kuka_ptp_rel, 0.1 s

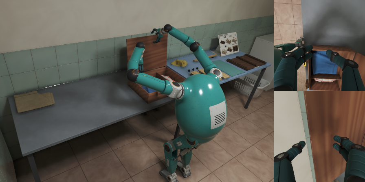R joints 138 38 -70 54 67 -80 -133, 735 -54 460, 79 -1 -61, -61 0 -79, 75, tips 0 -47 145, 12 46 147, -12 45 147. L joints 124 92 -68 106 -64 110 48, 426 319 303, -1 1 -100, 100 1 -1, 36, tips 0 27 145, 12 -26 147, -12 -26 146. Torso joints 408. Base. Camera -839 1221 1153, 68 -49 -55, -54 -84 8

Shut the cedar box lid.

R: PTP_REL {A1 0.04, A2 -0.93, A3 0.05, A4 -2.22, A5 -0.01, A6 0.64, A7 -1.20}
R: GRIP(75.2)
L: GRIP(35.6)
